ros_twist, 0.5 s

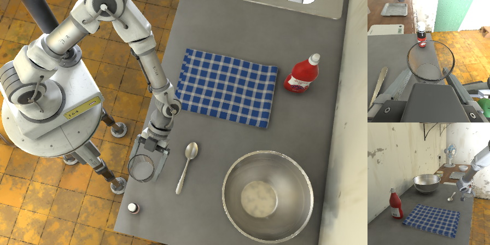R 364 161 29, 40 -65 -64, -85 -53 0, 80. Camera 596 167 1174, -25 16 -96, 52 85 0

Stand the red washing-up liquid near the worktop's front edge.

twist: {linear: {x: -0.053, y: 0.149, z: 0.114}, angular: {x: 0.00, y: 0.00, z: 0.29}}
gripper: {position: 0.080}
